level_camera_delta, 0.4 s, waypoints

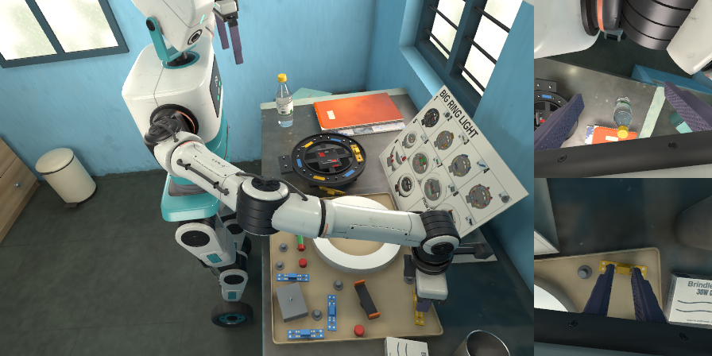R 267 740 304, 12 99 -3, -23 0 -97, 28. L -169 447 1037, 0 100 0, -41 0 91, 128. Base. Camera 789, -8 71 70, 99 11 0

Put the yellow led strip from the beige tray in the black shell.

R500522498500500500500 L500500500 B500500500
